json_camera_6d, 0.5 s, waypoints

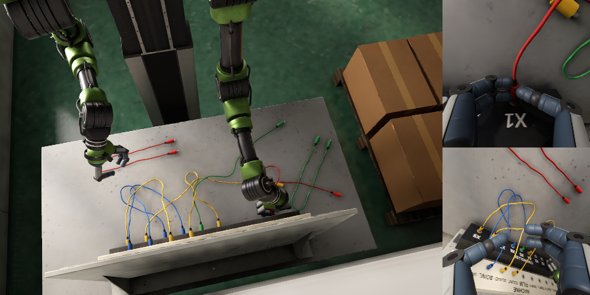R -345 73 1150, 22 51 83, 56 -76 32, 24, tips 0 -21 129, 12 20 131, -12 21 131. L 188 236 1274, 3 52 85, 100 -8 2, 4, tips 0 8 126, 12 -13 130, -12 -12 131. Base. Camera 2153, 0 -38 -93
{"right": {"position": [-0.345, 0.073, 1.150], "rotation": [-0.798, -0.400, 0.450, 0.562, -0.764, 0.318], "gripper": 0.024, "thumb": [0.000, -0.021, 0.129], "index": [0.012, 0.020, 0.131], "middle": [-0.012, 0.021, 0.131]}, "left": {"position": [0.188, 0.236, 1.274], "rotation": [-0.080, -0.851, 0.519, 0.997, -0.081, 0.020], "gripper": 0.004, "thumb": [0.000, 0.008, 0.126], "index": [0.012, -0.013, 0.130], "middle": [-0.012, -0.012, 0.131]}, "base": [0.000, 0.000, 0.000]}

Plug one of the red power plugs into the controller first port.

{"right": {"position": [-0.345, 0.074, 1.150], "rotation": [-0.798, -0.401, 0.450, 0.562, -0.764, 0.317], "gripper": 0.024, "thumb": [0.000, -0.021, 0.129], "index": [0.012, 0.021, 0.131], "middle": [-0.012, 0.021, 0.131]}, "left": {"position": [0.190, 0.245, 1.268], "rotation": [-0.081, -0.848, 0.524, 0.996, -0.082, 0.021], "gripper": 0.000, "thumb": [0.000, -0.006, 0.116], "index": [0.012, 0.001, 0.122], "middle": [-0.012, 0.003, 0.122]}, "base": [0.000, 0.000, 0.000]}
